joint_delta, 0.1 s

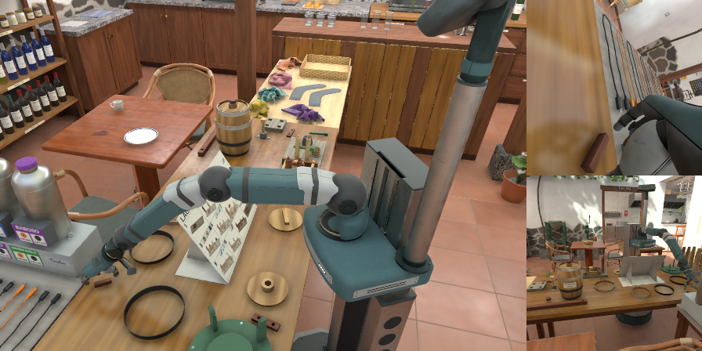R joints 18 80 52 6 -33, 778 -239 33, 4 -36 -93, 99 13 0, 50, tips 15 2 124, 15 92 125, 7 43 74. Torso joints 758. Base. Camera 488 724 1049, -22 -79 -57, -96 26 0

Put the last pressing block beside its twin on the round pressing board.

R500517490490497499t500500500i499500500m500501499 B500500500
